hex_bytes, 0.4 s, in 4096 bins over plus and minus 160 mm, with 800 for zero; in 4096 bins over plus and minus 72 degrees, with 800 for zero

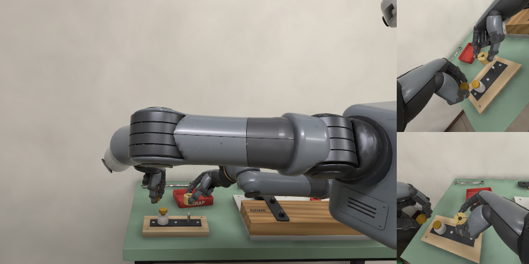R -1 471 1019, -66 73 -15, -9 12 99, 15, tips 16 25 123, 25 68 125, 6 44 66, -13 41 59. L -109 457 980, -1 100 2, -20 2 -98, 16, tips 17 -32 123, 25 -65 125, 6 -63 125, -14 -43 56. Base. Camera 571, 1 25 97, 100 -5 0

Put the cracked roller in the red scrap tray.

81BC118046E9831936FF381380C7FE80080080080080D7E97FE8197F6800800800800800800FCF800800800800800800800800800800800800800800800
